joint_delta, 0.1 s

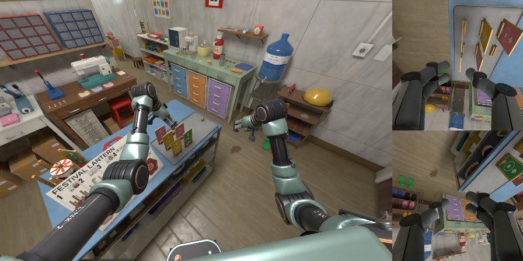R joints 20 20 117 20 -106 -66, 562 -306 319, 50 0 -87, 23 97 13, 26, tips 0 -22 146, 12 21 146, -12 21 147. L joints 51 -14 62 9 -102 -128, 666 46 299, 14 -32 -94, 78 62 -9, 26, tips 0 22 145, 12 -21 147, -12 -20 146. Torso joints 842. Base. Camera 134 -13 803, 68 -10 -73, -15 -99 0

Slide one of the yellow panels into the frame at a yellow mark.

R500500500500500500501t500500500i500500500m500500500 L472504467497559484500t500500500i500499499m500500500 B500500500
